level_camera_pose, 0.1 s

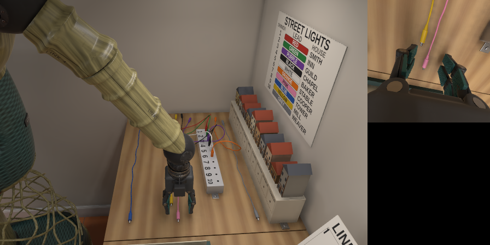R -6 679 550, 0 100 1, 100 0 5, 59. Base. Camera 718, 1 55 83, 100 -1 0
R498670387500600501600500505059 B500500500

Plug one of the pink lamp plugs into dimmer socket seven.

R498671387500600501600500496021
